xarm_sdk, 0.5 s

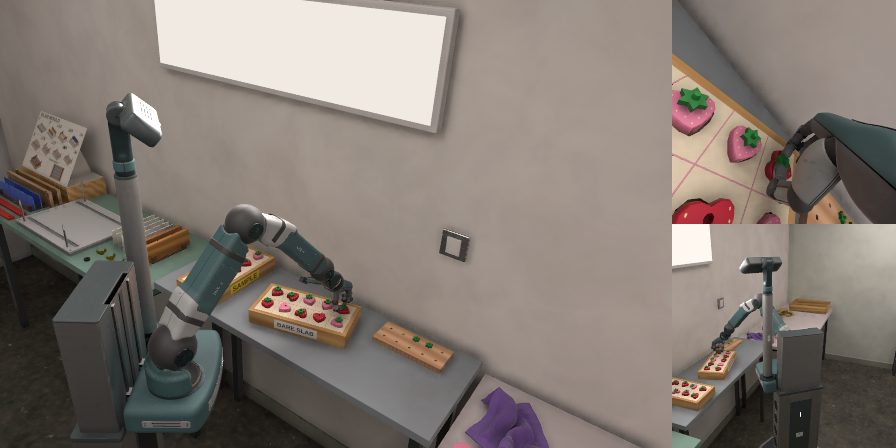R 506 399 60, 13 -9 -99, 60 80 0, 6, tips 18 32 106, 18 61 108, 6 45 64. Camera 366 -966 1081, 6 89 -46, 100 -4 6
arm.set_servo_cartesian([506.1, 399.3, 60.3, 179.8, 9.1, 143.0])
arm.set_gripper_position(56)
arm.move_thumb(18.0, 31.8, 106.0)
arm.move_index(18.5, 61.3, 107.9)
arm.move_middle(6.4, 44.9, 63.7)

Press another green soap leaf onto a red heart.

arm.set_servo_cartesian([506.6, 399.0, 54.3, 180.1, 9.1, 143.0])
arm.set_gripper_position(0)
arm.move_thumb(19.7, 47.8, 98.1)
arm.move_index(21.7, 44.3, 98.9)
arm.move_middle(6.4, 44.4, 63.4)
